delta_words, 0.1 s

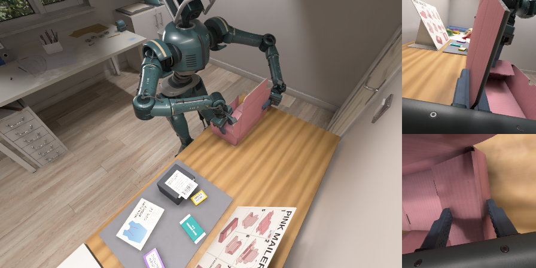R 124 726 665, 30 95 11, -58 28 -77, 54. L 321 680 775, -64 0 -77, -77 8 64, 2. Base. Camera 1621, -1 76 65, 100 1 0

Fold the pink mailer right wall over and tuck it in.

R right 1 down 8 away 1 tipnear 9 cw 2 tipleft 3 close 1 L near 1 tipaway 0 close 2
